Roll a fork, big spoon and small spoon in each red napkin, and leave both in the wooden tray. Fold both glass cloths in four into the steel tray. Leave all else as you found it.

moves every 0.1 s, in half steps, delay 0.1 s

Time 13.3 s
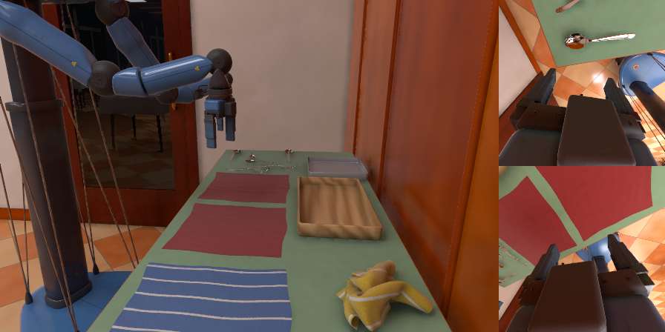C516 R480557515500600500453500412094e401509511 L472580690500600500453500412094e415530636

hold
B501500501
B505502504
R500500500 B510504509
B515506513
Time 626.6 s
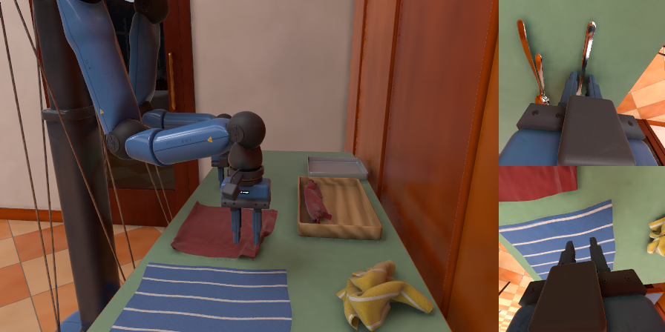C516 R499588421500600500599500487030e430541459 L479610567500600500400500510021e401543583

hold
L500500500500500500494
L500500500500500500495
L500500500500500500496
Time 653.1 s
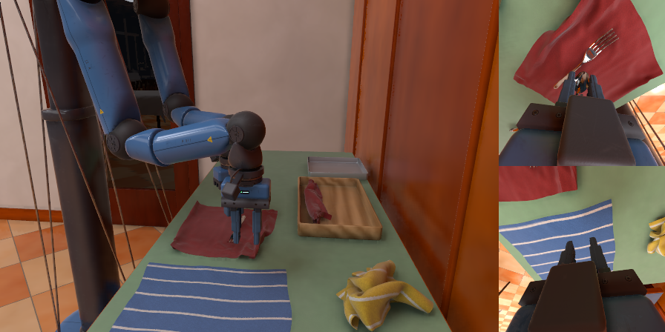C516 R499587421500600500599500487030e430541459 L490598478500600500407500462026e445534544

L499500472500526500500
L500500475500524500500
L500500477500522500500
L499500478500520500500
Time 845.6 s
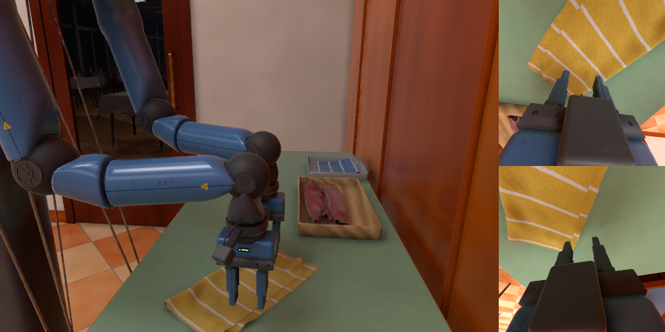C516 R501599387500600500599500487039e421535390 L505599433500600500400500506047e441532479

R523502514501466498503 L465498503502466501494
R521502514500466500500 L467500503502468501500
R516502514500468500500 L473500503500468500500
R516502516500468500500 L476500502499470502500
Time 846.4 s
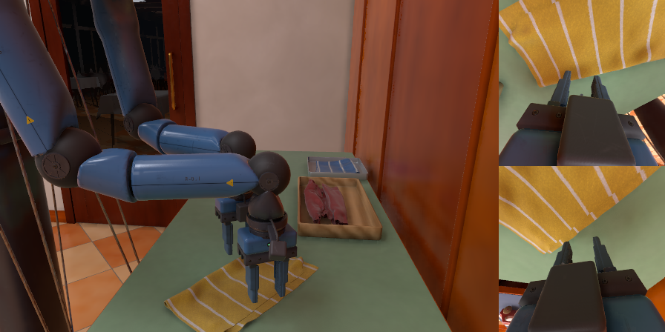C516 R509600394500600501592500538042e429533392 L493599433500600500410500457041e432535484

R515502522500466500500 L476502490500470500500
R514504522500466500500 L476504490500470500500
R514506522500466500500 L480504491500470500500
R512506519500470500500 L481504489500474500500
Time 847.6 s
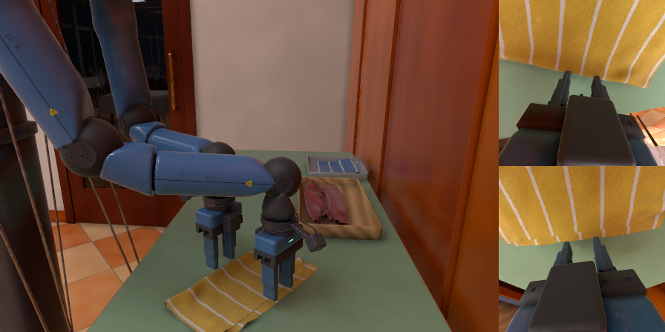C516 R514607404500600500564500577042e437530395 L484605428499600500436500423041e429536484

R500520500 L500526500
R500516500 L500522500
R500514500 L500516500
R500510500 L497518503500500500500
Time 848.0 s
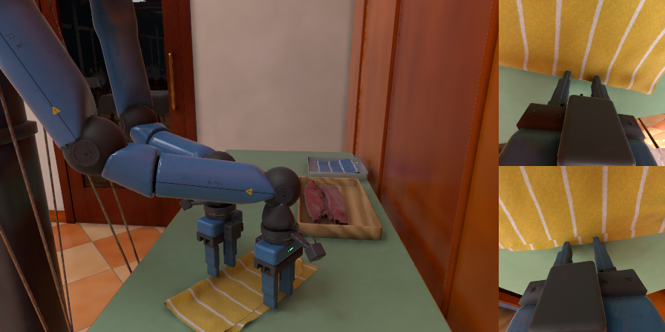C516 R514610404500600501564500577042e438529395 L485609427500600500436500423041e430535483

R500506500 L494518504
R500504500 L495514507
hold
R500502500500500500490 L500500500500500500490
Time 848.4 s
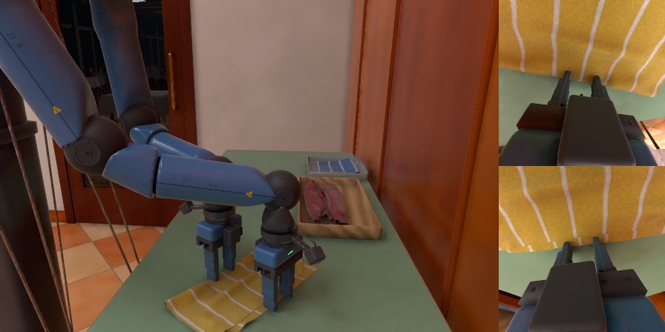C516 R514611404500600500564500577042e438529395 L484611428499600500436500423041e430535483

hold
hold
hold
hold
R500502500500500500497
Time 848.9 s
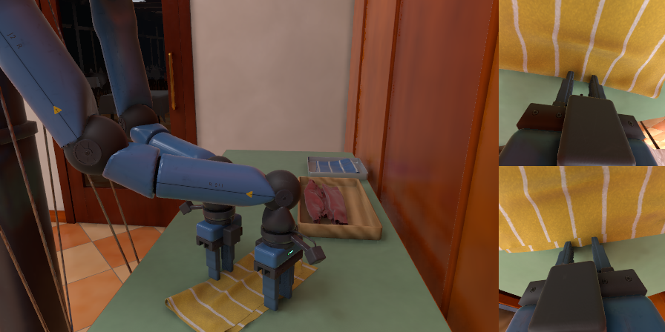C516 R514611404500600500564500577032e438529395 L484611428499600500436500423032e429535483

hold
hold
R500502500500500500490 L500500500500500500490
R500502500500500500490
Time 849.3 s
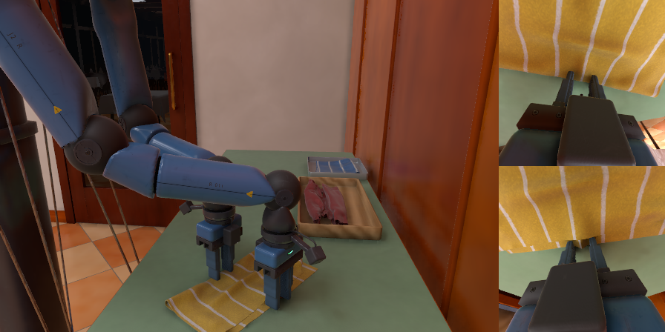C516 R514611404500600500564500577029e439529395 L484611428499600500436500423032e429535483

hold
hold
L500500500500500500497
hold
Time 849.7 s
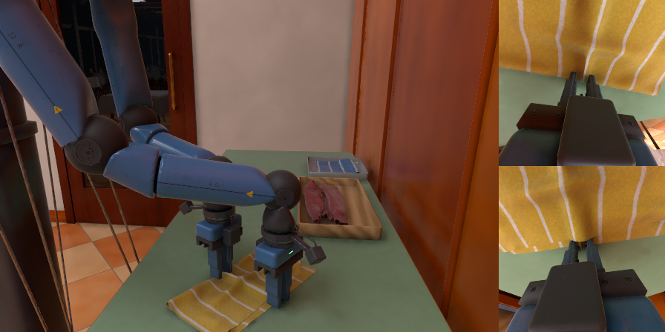C516 R514611404500600500564500577020e439529395 L484611428500600500436500423019e429535483

hold
R500502500500500500490 L500502500500500500491
hold
hold
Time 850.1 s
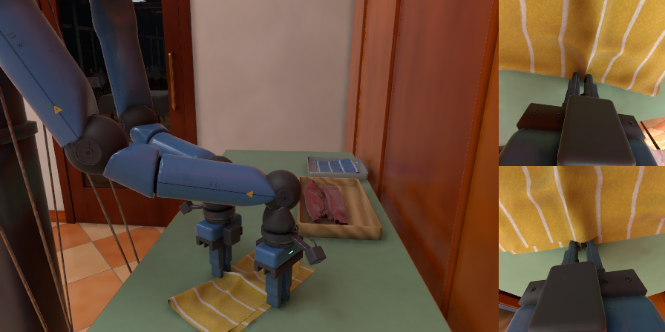C516 R514611404500600500564500577020e439529395 L484611428500600500436500423011e429535483

hold
hold
hold
R498502499500500500495 L500502500500500500494
R498502499500500500495 L500502500500500500494
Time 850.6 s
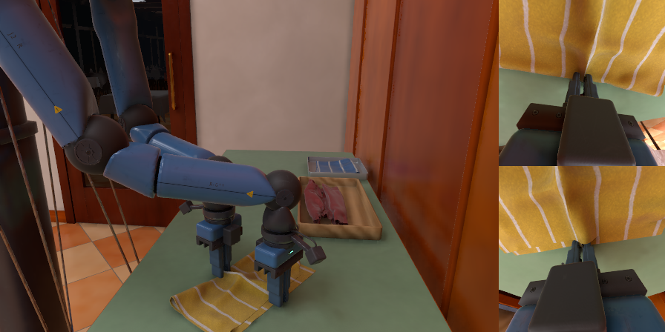C516 R514611404500600501564500577010e439529395 L484611428500600500436500423011e429535483

L500502500500500500494
hold
hold
hold
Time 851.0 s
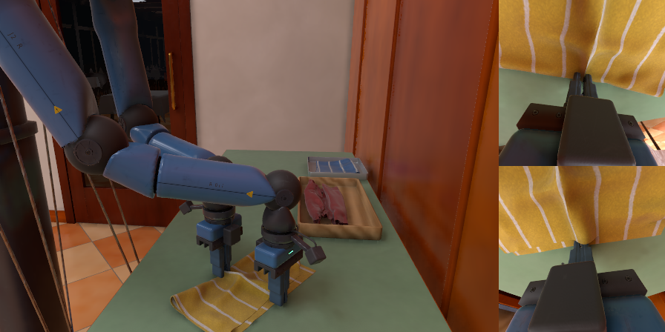C516 R514611404500600501564500577003e439529395 L484611428500600500436500423007e429535483

hold
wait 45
R498488499501500498500 L500488500
R498472499 L500472500
R498458499 L500458500503500499500
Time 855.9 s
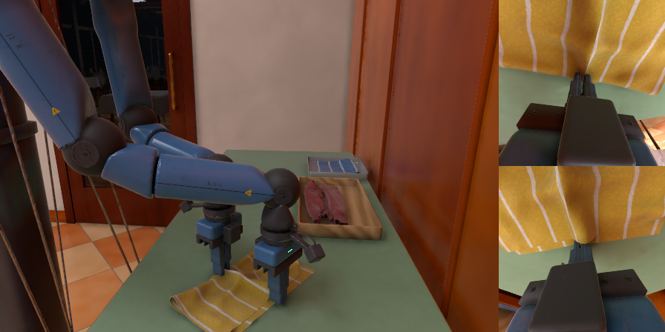C516 R514610404501600501564499577003e437529395 L484609428500600500436500423007e429535483

R498450499503502499500 L500450500
R498448499503502497500 L500446500503502497500
R501444498503502497500 L502444501503504497500
R501440498506504496500 L506440502506504496500
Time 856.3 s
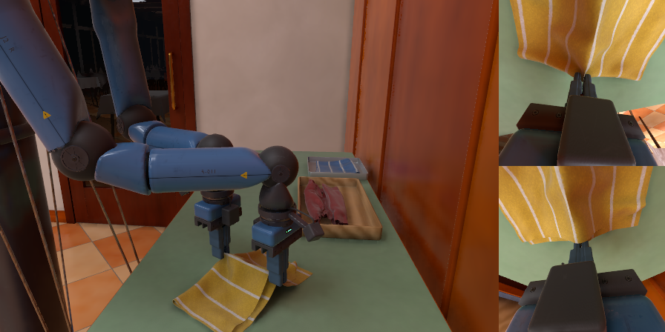C516 R514598404503600503564496576003e434531395 L484598428502600502435503424007e428536484

R501436496508508494500 L509436503509506493500
R504430495512512491500 L513430507512510489500
R504430495515514488500 L516430508515514488500
R502438494512516489500 L518438508512516489500
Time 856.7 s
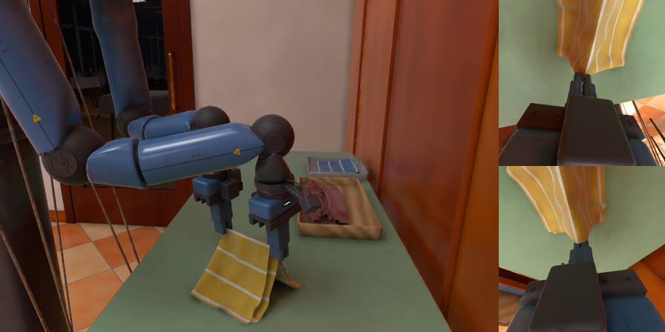C516 R515581402511599511570485570003e429533393 L487581429510599510430514430007e429535482

R501448496508516490500 L519450511510518489500
R500464500505520491500 L521462512508520490500
R499474502503522492500 L524472510503522491500
R497476501501524492500 L528478512501524492500
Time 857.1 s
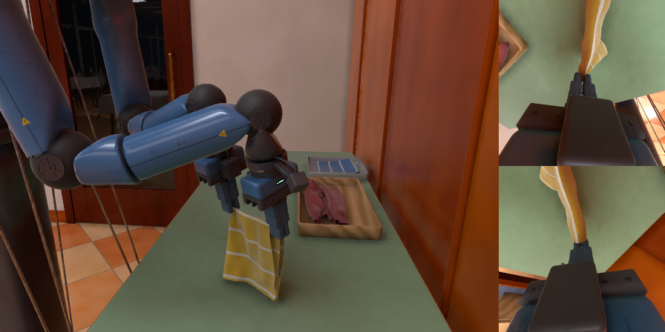C516 R515573402518597513577477559003e426534392 L491573431518598513423522441007e429535482

R496480501501528492500 L529480514501526492500
R493482502501532492500 L529480514501530492500
R490482503501532492500 L530482512503534492500
R491484501501532492500 L531484513503534491500
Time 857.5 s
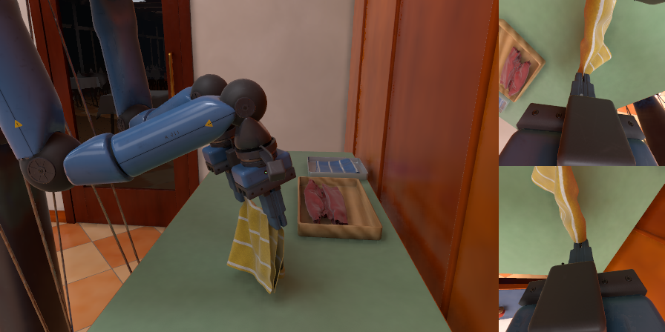C516 R513568402528596508588471538003e420535393 L499568435527596508412528462003e429536484

R491484501503534491500 L533484514501534490500
R490486503503534491500 L533486516501532490500
R490488503503532491500 L531488513503532491500
R490490503503530491500 L530490512503530491500
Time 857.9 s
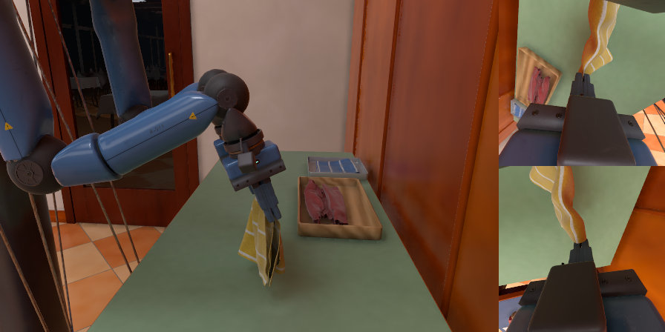C516 R511565403535593502592465517003e416536393 L505565437534594502408534483003e428536486

R491490501503528492500 L528490512503528491500
R493490502503526492500 L526490511503526491500
R495490502505522493500 L522492510503522491500
R493494502505518493500 L516494508503516492500
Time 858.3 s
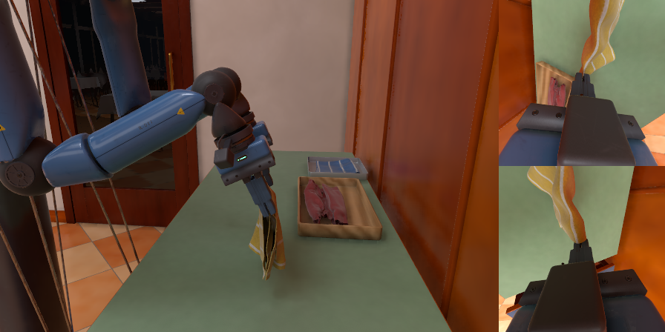C516 R510563403541591497591459496003e412537393 L511563440540591496409541504003e428536488

R496496501502512494500 L513494505502512494500
R498496499501506498500 L508494503501508496500
R500498500
L500500500
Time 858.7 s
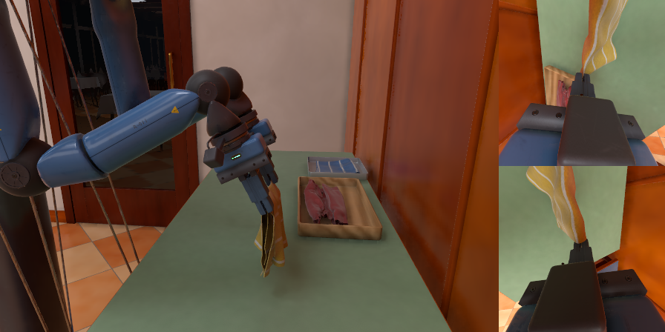C516 R509562403543590495589456488003e410537393 L514562441543590494411544512003e428536489

hold
hold
hold
hold
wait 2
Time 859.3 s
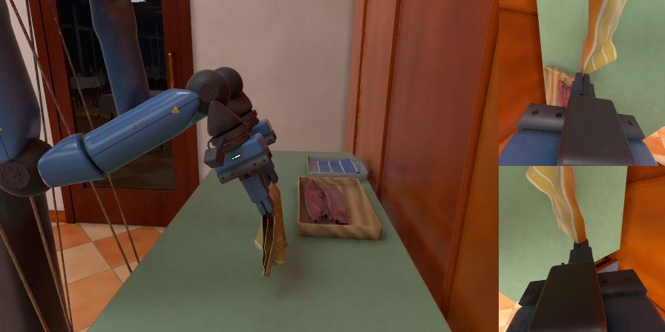C516 R509562403543590495589456488003e410537393 L514562441543590494411544512003e428536489

hold
B500503500
B500508500
B500513500
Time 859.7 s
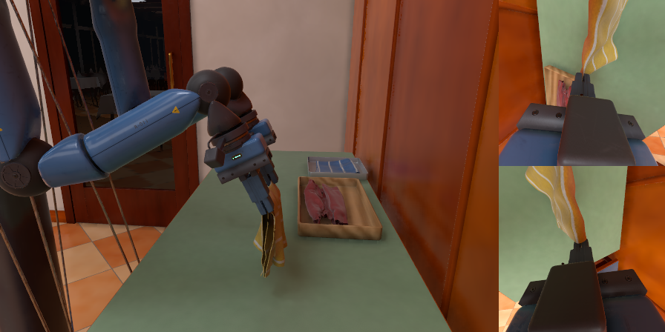C516 R509562404543590495589456488003e410537395 L514562442543590494411544512003e428536490

B500518500
B500523500
B501528500
B501532500
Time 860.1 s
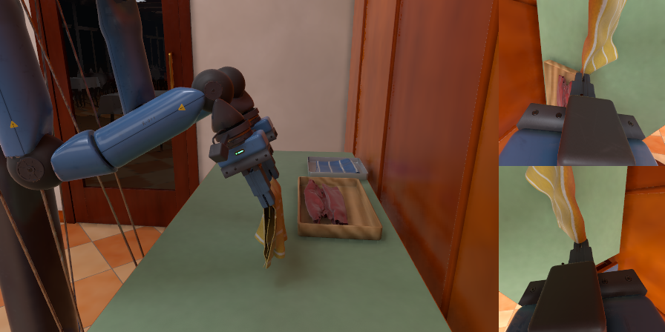C516 R510562413543590495589456488003e411537401 L515562450543590494411544512003e429536497

B500537500
B500541500
B501544500
B501548500
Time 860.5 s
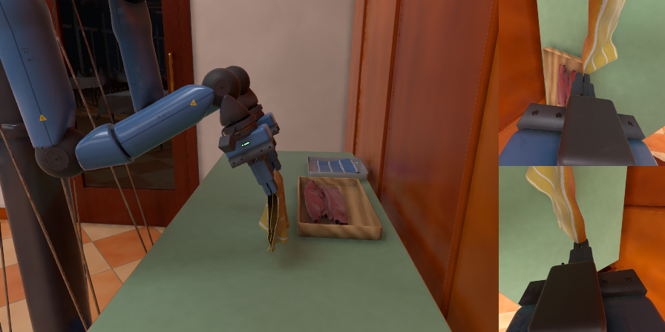C516 R513562429543590495589456488003e414537417 L518562467543590494411544512003e431536513

B500551500
B500554500
B501557500
B501559500
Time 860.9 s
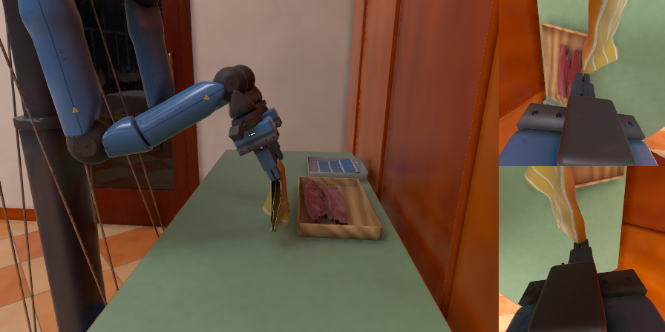C516 R516562453543590495589456488003e417537440 L521562490543590494411544512003e435536535

B501560500
B501562500
B501563500
B500563500
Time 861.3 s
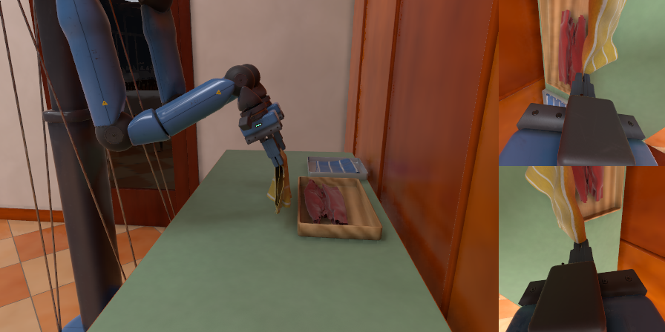C516 R521562480543590495589456488003e421537467 L526562518543590494411544512003e439536562

B500563500
B501563500
B501562500
B501561500
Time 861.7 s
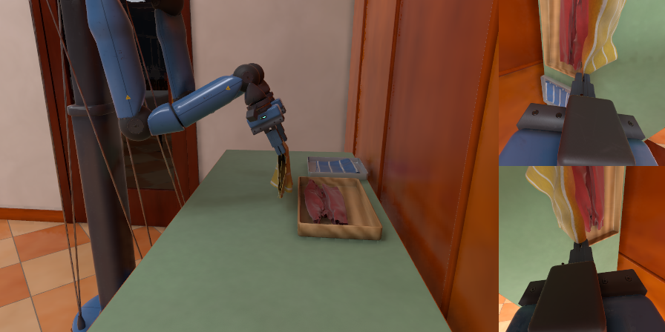C516 R525562512543590495589456488003e426537501 L530562549543590494411544512003e444536597

B501560500
B501558500
B500555500
B500552500
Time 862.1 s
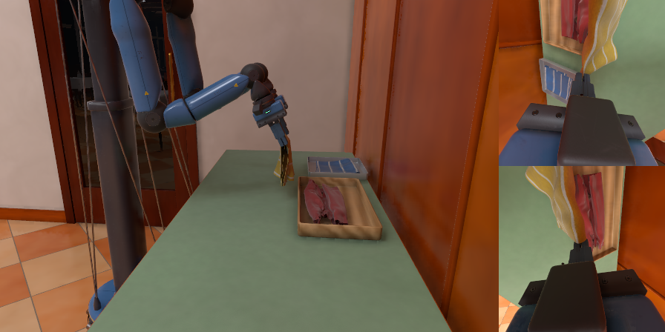C516 R529562537543590495589456488003e430537527 L534562575543590494411544512003e448536623

B501550499
B501546500
B500542500
B500538500
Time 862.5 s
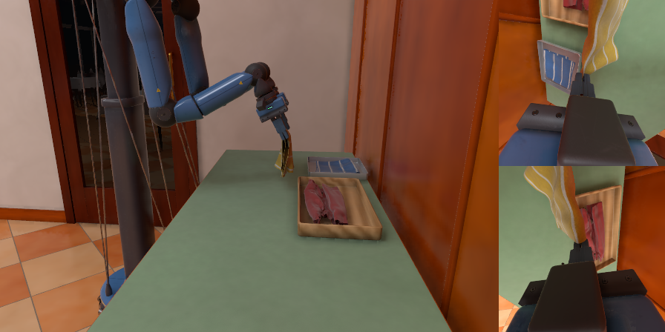C516 R532562556543590495589456488003e433537543 L537562593543590494411544512003e450536639

B501534500
R499500497501500498500 B501530500
R499500497 B500525500
B500520500
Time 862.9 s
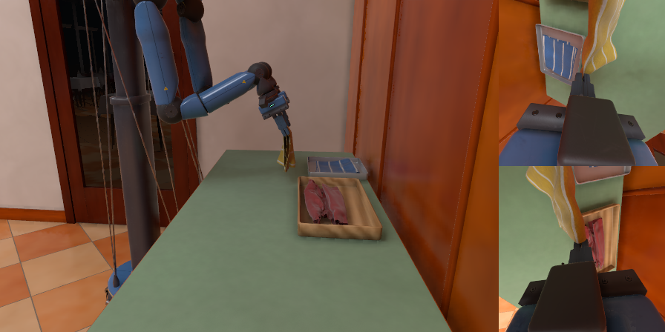C516 R535562572544590495589456488003e435537561 L539562609543590494411544512003e453536657

B500515500
B500510500
B500505500
hold
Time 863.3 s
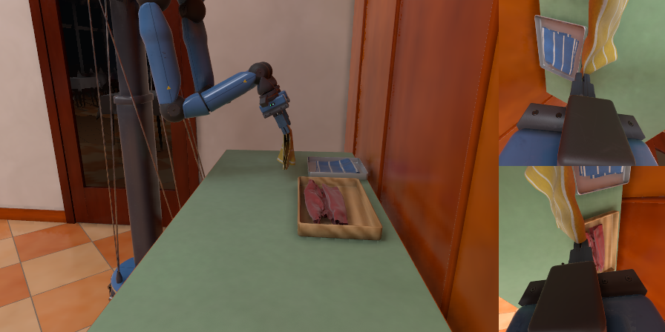C516 R535562576544590495589456488003e436537566 L540562614543590494411544512003e454536661

hold
hold
hold
hold
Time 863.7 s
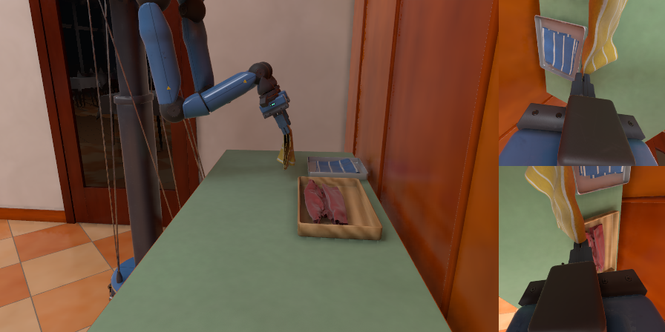C516 R535562576544590495589456488003e436537566 L540562613543590494411544512003e454536661

hold
hold
hold
hold
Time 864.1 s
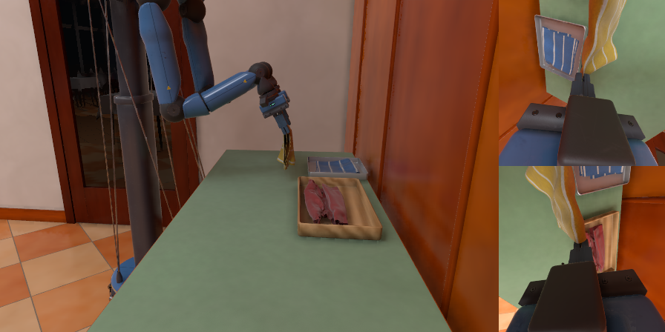C516 R535562576544590495589456488003e436537566 L540562614543590494411544512003e454536661

hold
hold
hold
R504500518 L504502518
R510502537 L510504537
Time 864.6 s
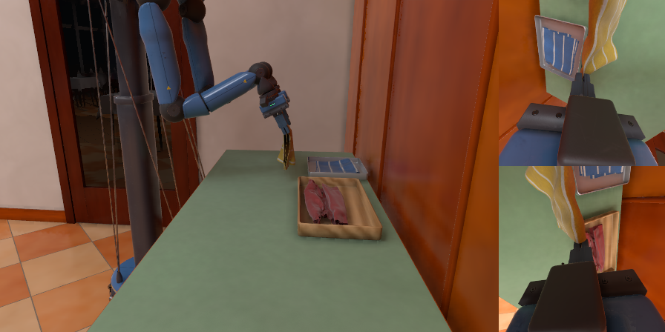C516 R535562576544590495589456488003e436537566 L540562614543590494411544512003e454536661

R514504551 L513504553
R515506560 L514506562
R517508565 L517508565
R520508564 L520508564
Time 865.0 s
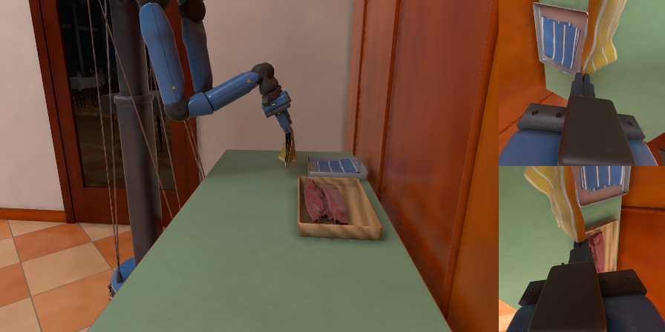C516 R538564588544590495589456488003e441536569 L543563626543590494411544512003e451537666

R521508554 L521510554
R521512543500500500500 L523512542
R529520531 L531520532
R539528522 L539530522
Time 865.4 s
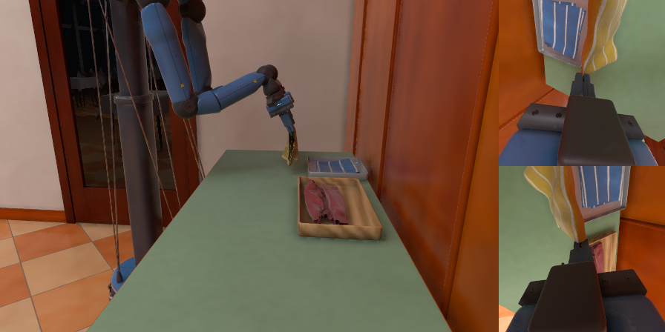C516 R543566599544590494589456488003e446535573 L548566637543590494411544512003e451537667

R549538511 L549538513
R556544505 L556544505
R558548499500500500500 L560546498
R560548493499500502500 L560548493
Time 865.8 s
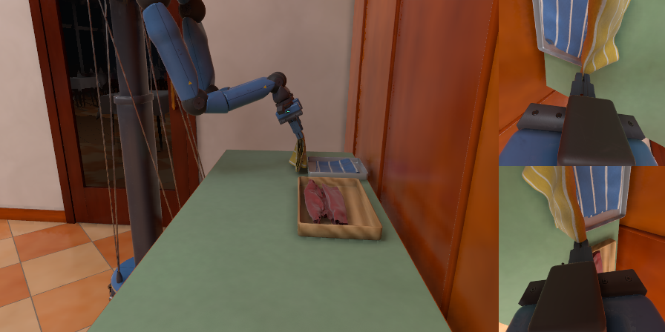C516 R553574602544590494589456488003e454532576 L558574640543590494411544512003e458536666

R558544491501500503500 L558546493502500501500
R556540492 L556540492501500503500
R552536491502500501500 L551534493
R549530492499500502500 L547528493499500502500
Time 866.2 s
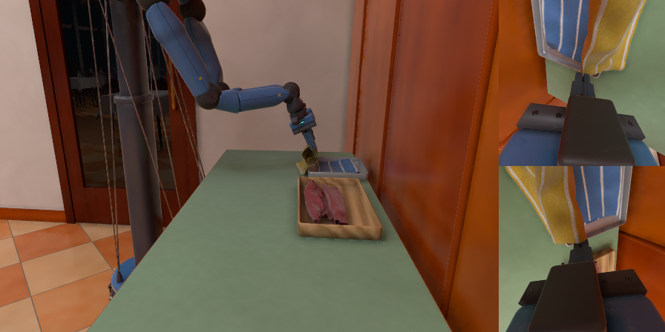C516 R568586601542591494590458488003e469526579 L573585638542591495410542512003e473532662

R544524494499500502500 L545524492
R542520494 L542520494
R534516495 L534516495500500500500
R525510496 L523510495
